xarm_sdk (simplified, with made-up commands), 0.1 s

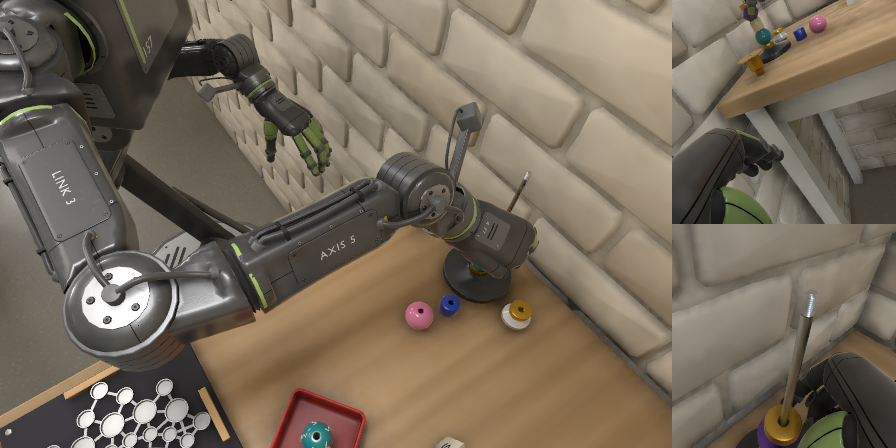R 621 -238 1007, 17 46 -87, 93 -37 -1, 31, tips 15 15 125, 15 79 126, 7 43 67, -10 41 59, -22 40 54. L 289 -7 862, 16 -28 -95, -87 41 -27, 96, tips 15 12 123, 21 -106 124, 4 -106 125, -13 -107 122, -28 -104 102. Base. Camera 434 -613 1553, -6 56 -83, 99 11 1
right.set_servo_cartesian([620.7, -237.8, 1007.3, -179.4, -29.2, 67.8])
right.set_gripper_position(273)
right.move_thumb(14.9, 15.2, 124.7)
right.move_index(15.0, 78.7, 125.5)
right.move_middle(6.8, 43.3, 67.0)
right.move_ring(-10.0, 41.1, 59.4)
right.move_little(-21.7, 40.2, 53.5)
left.set_servo_cartesian([288.8, -7.3, 862.1, -164.1, -10.4, -118.1])
left.set_gripper_position(850)
left.move_thumb(15.1, 12.0, 123.1)
left.move_index(21.1, -105.7, 124.2)
left.move_middle(4.0, -106.2, 125.3)
left.move_ring(-12.5, -106.9, 121.5)
left.move_little(-28.1, -104.4, 102.2)
base.move(0.0, 0.0, 0.0)

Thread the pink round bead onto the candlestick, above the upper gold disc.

right.set_servo_cartesian([620.3, -239.0, 1008.3, -179.4, -29.2, 67.8])
right.set_gripper_position(295)
right.move_thumb(15.0, 13.3, 124.7)
right.move_index(15.0, 79.1, 125.5)
right.move_middle(6.3, 43.5, 72.5)
right.move_ring(-10.1, 40.9, 61.3)
right.move_little(-21.1, 38.9, 56.1)
left.set_servo_cartesian([288.5, -7.4, 862.2, -164.1, -10.4, -118.1])
base.move(0.0, 0.1, 0.0)
